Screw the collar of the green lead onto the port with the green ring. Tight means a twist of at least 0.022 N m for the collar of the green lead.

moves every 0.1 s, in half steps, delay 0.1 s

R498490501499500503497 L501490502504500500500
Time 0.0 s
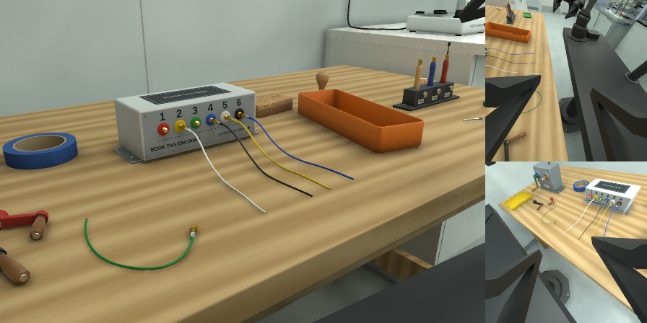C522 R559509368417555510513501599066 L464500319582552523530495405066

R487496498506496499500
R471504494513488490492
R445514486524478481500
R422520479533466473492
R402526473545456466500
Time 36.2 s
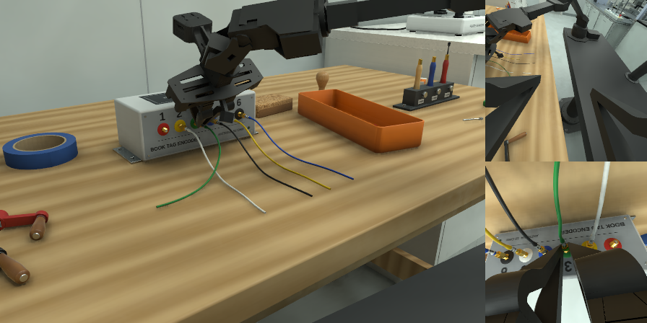C522 R480553424459576551420496441008 L464500319582552523530495405066

R491428508428506567500
R490428506451504550500
R489430504472504535510
R488430503490504522506
hold
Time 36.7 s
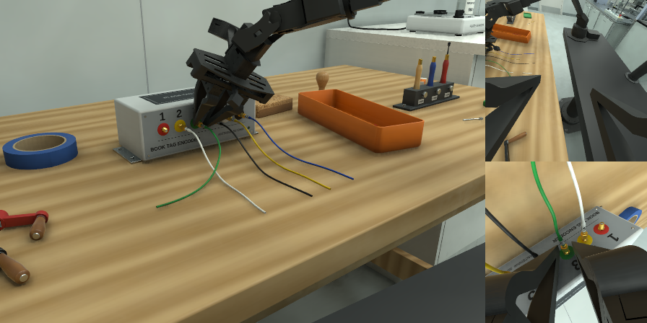C522 R480552425438575521426451454018 L464500319582552523530495405066

hold
R490436503509500507500
R490454499527500491500
R490470495548498471506
R488478491573494454500
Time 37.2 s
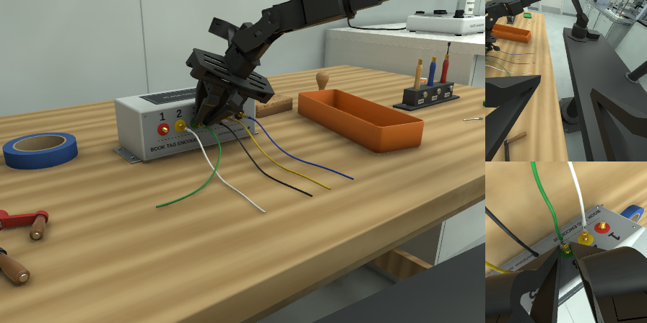C522 R481552425441576526423456454014 L464500319582552523530495405066

R491492489588490440497
R494494494591486441500
R496486498580486450500
R494480501553490468500
R493478504530494484484
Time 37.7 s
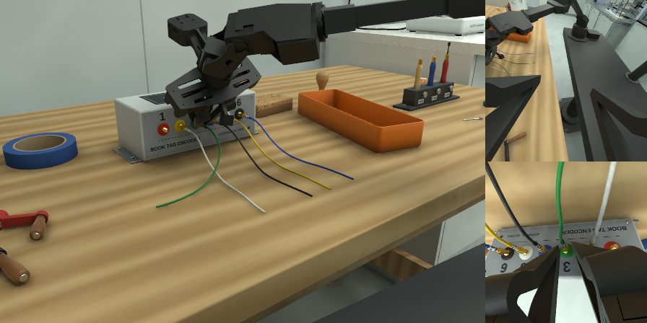C522 R480554424466571561422514439016 L464500319582552523530495405066

R493476504
hold
hold
R493470504498502508500
R495450508482506525500
R495434510460510543500
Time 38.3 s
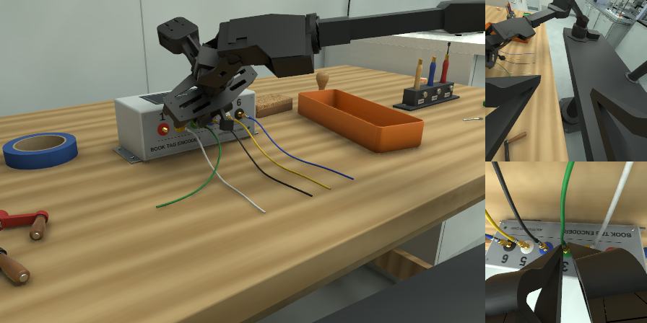C522 R480554424469568566424523440008 L464500319582552523530495405066

R495428510435510562500
R492426510419508572500
R492426510418506573500
R492424510428506567500
R492426510451504550500
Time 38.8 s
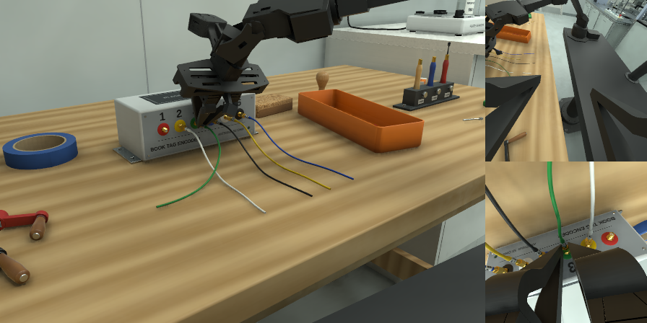C522 R480553424450578537421476444008 L464500319582552523530495405066

R491426508474504534500
R490428506490504522500
hold
hold
hold
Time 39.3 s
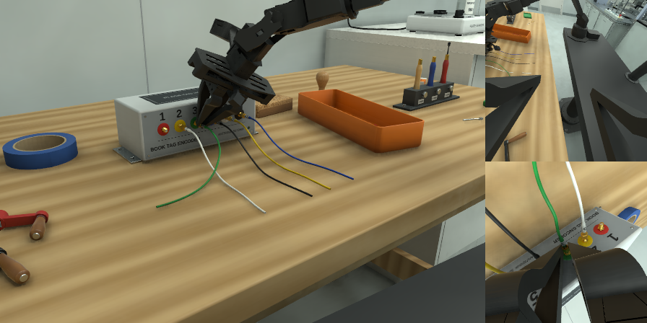C522 R481552425438575521426451455008 L464500319582552523530495405066

R489428504504500514510
R489428504504500514506
hold
hold
R490436503510500505500
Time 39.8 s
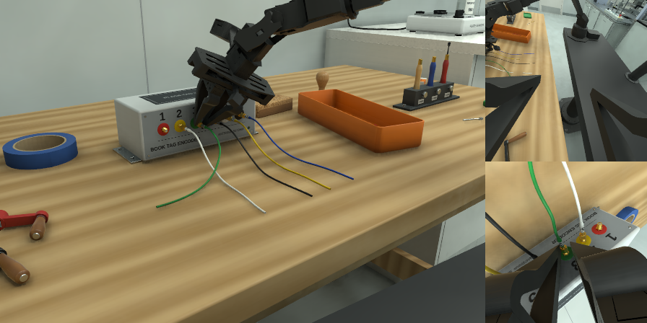C522 R480552425437575520426450455013 L464500319582552523530495405066

R491456501529500490500
R489472497550498470507
R486478492574494453500
R488492491588492440496
R491492493591488441500
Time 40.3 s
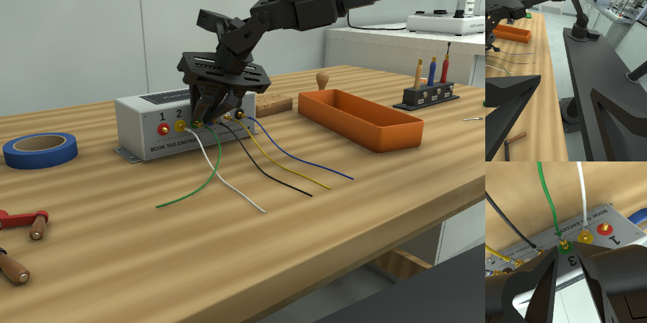C522 R480552425451578539420476445020 L464500319582552523530495405066

R493484497580488450500
R493480500553490468500
R494478501530494484484
R493476504
hold
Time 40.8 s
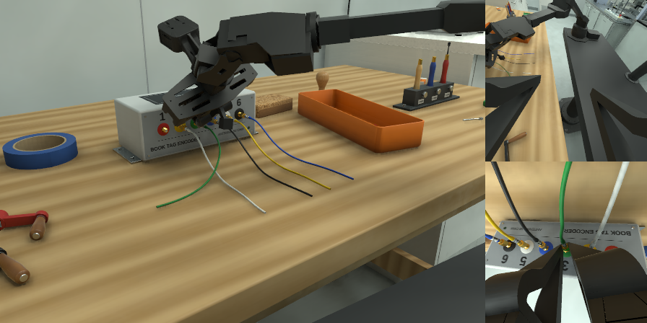C522 R480553424469569566423523440008 L464500319582552523530495405066

hold
R493470504498500508500
R493450509482504525500
R495434510460508543500
R495430510435510562500
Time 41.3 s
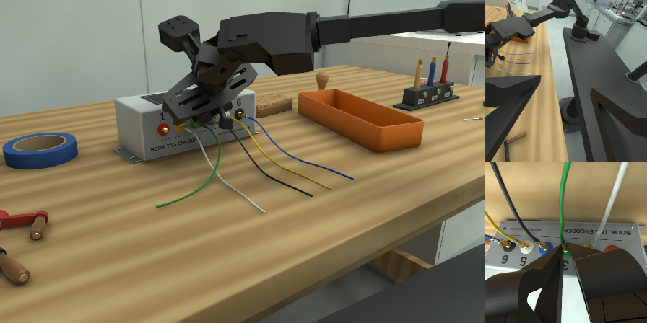C522 R480553424467570564422518440007 L464500319582552523530495405066

R495430510419510572500
R492428510416508574500
R490430511428506567500
R489430509451504550500
R488432507474504534510
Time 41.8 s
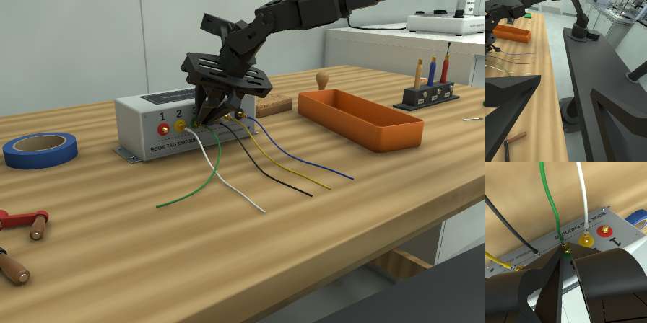C522 R480552425442577527423460450007 L464500319582552523530495405066

R489432504490502522506
R489432504499502517500
hold
R491440505509500507500
R491456501527500491500
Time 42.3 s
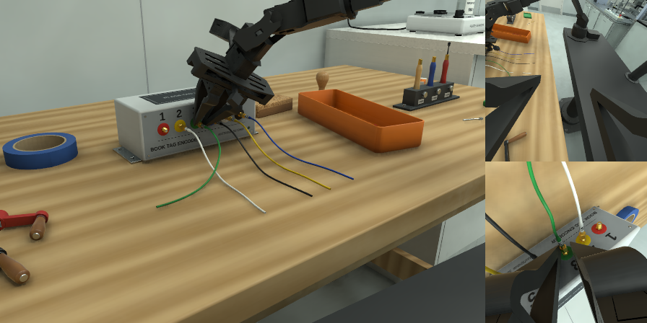C522 R480552425437575520426450455013 L464500319582552523530495405066

R491472496548498471507
R489476493574494453500
R490490492588490440500
R492492495591488441496
R493486500580488450500
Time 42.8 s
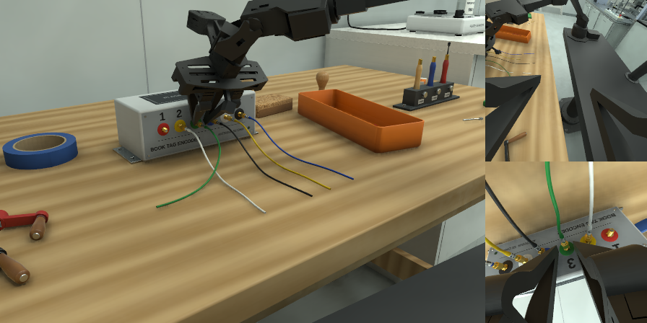C522 R480552425457577547419490442020 L464500319582552523530495405066

R494484501555490467500
R494480501530494484484
R493478504514498496500
hold
hold
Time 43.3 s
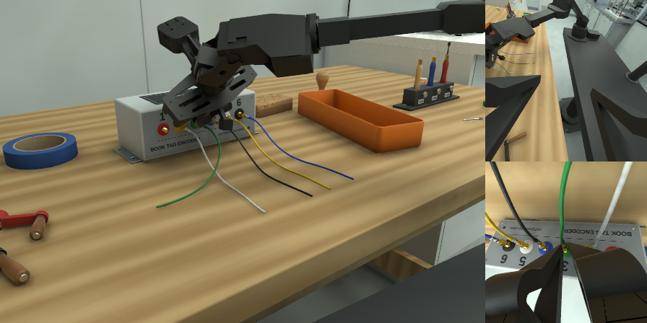C522 R480554424468568566424523440008 L464500319582552523530495405066

R494470506500500507500
R493450509482504525500
R495434510460508543500
R495428510434510561500
R493428511419510572500
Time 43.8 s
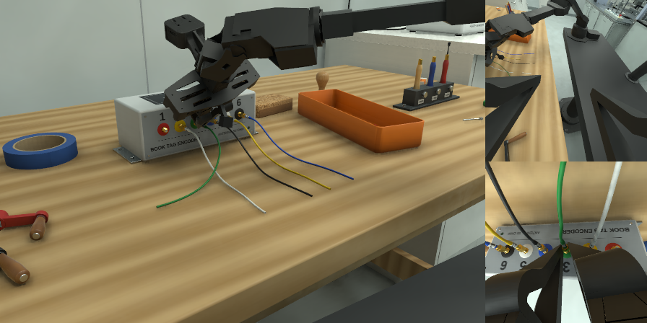C522 R480553424464573558421509440008 L464500319582552523530495405066

R493426511418508573500
R493426511428506567500
R492428510451504550500
R491428508
R490430506490504522500
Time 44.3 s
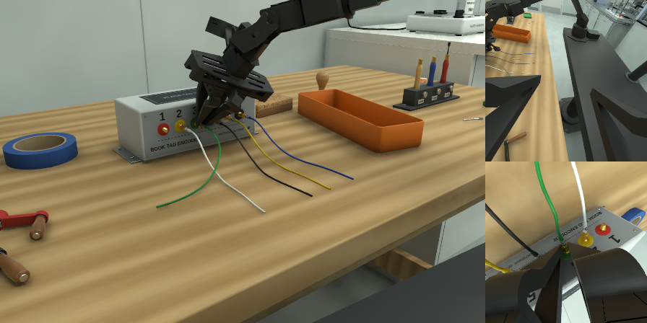C522 R480552425439576523425454452008 L464500319582552523530495405066

hold
hold
hold
R489430504504500514510
R489430504505500513506
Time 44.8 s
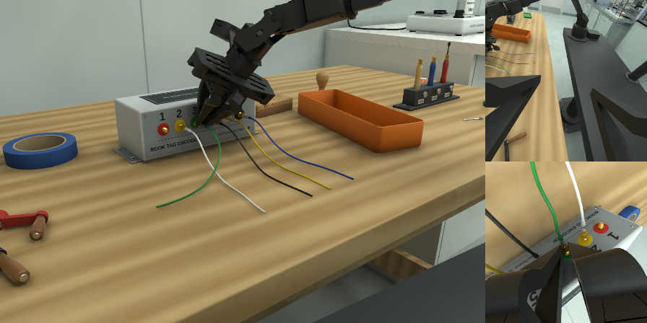C522 R480552425438575521426450455007 L464500319582552523530495405066

hold
hold
R490438503510500505500
R492456498526500489500
R491472493548498471507
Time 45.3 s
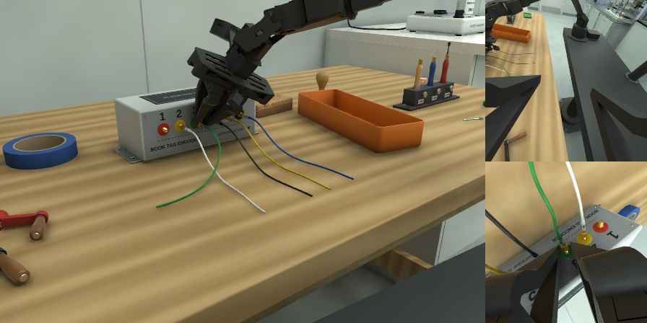C522 R480552426438575522425451455013 L464500319582552523530495405066

R489480490574494453500
R492492491589490442497
R493494492591488441500
R493486497579486448500
R493482500555490467500
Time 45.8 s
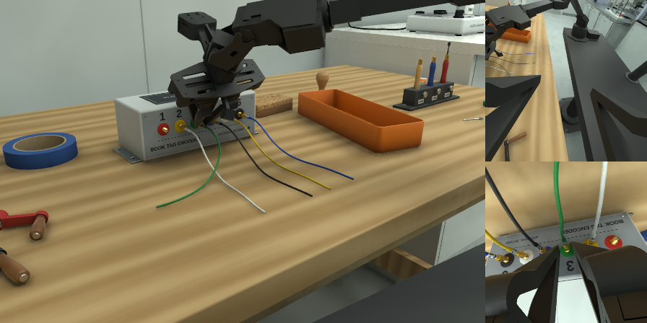C522 R481553424462574555420504440017 L464500319582552523530495405066

R494480501530494484483
R492478502514498496500
hold
hold
R494470506498500508500
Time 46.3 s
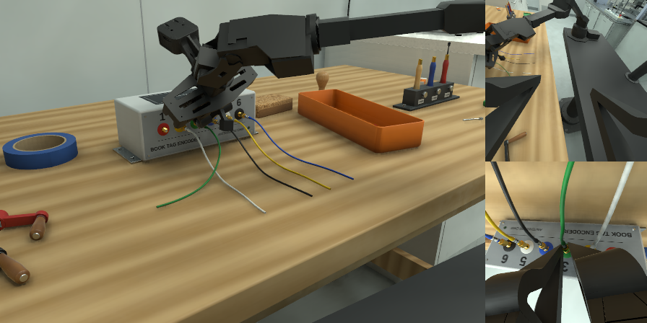C522 R480554424469568566424523440008 L464500319582552523530495405066

R493450509482504525500
R495432510464508540500
R495428510449510551500
R495428510451510550500
R495430510465508539500
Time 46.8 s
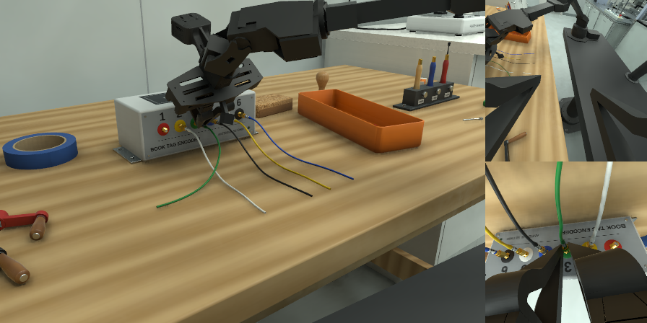C522 R480553424461574554420501440008 L464500319582552523530495405066

hold
hold
R493432509499502514500
hold
hold
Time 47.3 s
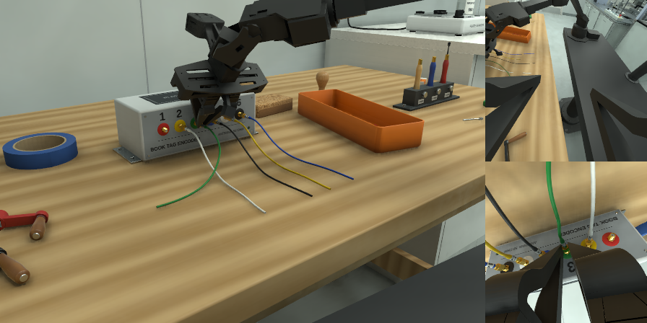C522 R480553424455577545419486444007 L464500319582552523530495405066

R492430510483500526500
R492430510464500540500
R490430511449500551500
R490428511447502555500
R490428511461504547500
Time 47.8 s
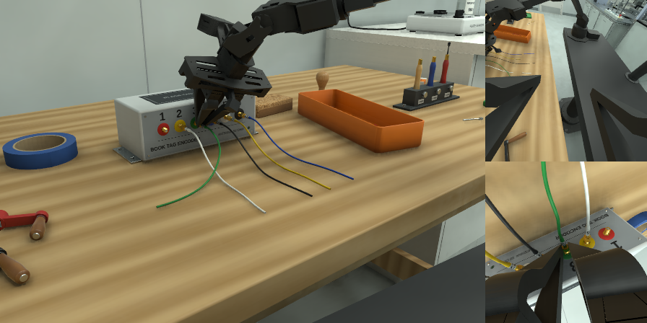C522 R480553425444577530423465447008 L464500319582552523530495405066

R491428508477506535500
hold
hold
hold
R490430503503500512510
